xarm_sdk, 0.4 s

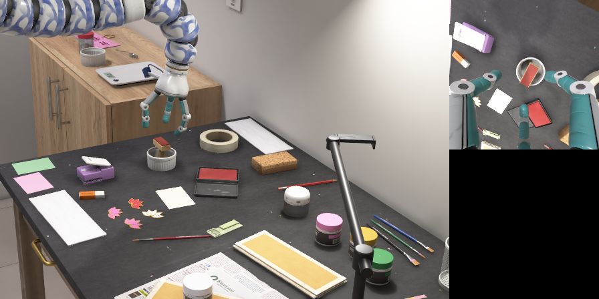R 732 -160 127, -21 6 -98, 98 -7 -21, 81, tips 0 -50 147, 41 24 147, -41 24 147. Camera -81 -1808 910, 47 77 -42, 86 -51 4
arm.set_servo_cartesian([731.6, -159.6, 126.9, -167.9, -2.7, 85.5])
arm.set_gripper_position(482)
arm.move_thumb(0.0, -50.4, 146.8)
arm.move_index(40.9, 23.6, 146.8)
arm.move_middle(-40.9, 23.7, 146.8)

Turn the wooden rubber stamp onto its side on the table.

arm.set_servo_cartesian([723.9, -152.9, 118.6, -163.9, -0.1, 90.3])
arm.set_gripper_position(425)
arm.move_thumb(0.0, -46.8, 147.3)
arm.move_index(41.1, 23.4, 146.5)
arm.move_middle(-41.1, 23.9, 146.5)
